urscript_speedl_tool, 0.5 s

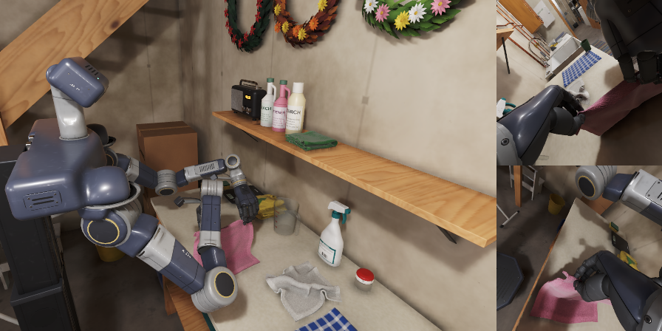R -144 625 892, 3 100 -9, -30 9 95, 0, tips 15 45 121, 21 59 125, 4 58 125, -12 53 121, -28 55 109. L 4 622 977, 5 99 -11, -46 12 88, 0, tips 17 -46 121, 19 -61 126, 3 -55 124, -12 -52 122, -28 -54 109. Base. Camera 794, 1 37 93, 100 -3 0

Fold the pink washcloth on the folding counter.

speedl(in_tool([0.018, 0.091, 0.080, 0.07, 0.00, 0.00]), a=5) # right
rq_move(255) # right
set_thumb([0.000, 0.000, 0.000]) # right
set_index([0.000, 0.000, 0.000]) # right
set_middle([0.000, 0.000, 0.000]) # right
set_ring([0.000, 0.000, 0.000]) # right
set_little([0.000, 0.000, 0.000]) # right
speedl(in_tool([0.002, 0.095, 0.079, 0.10, -0.01, 0.00]), a=5) # left
rq_move(255) # left
set_thumb([0.000, 0.000, 0.000]) # left
set_index([0.000, 0.000, 0.000]) # left
set_middle([0.000, 0.000, 0.000]) # left
set_ring([0.000, 0.000, 0.000]) # left
set_little([0.000, 0.000, 0.000]) # left
set_base([0.000, 0.000, 0.000])
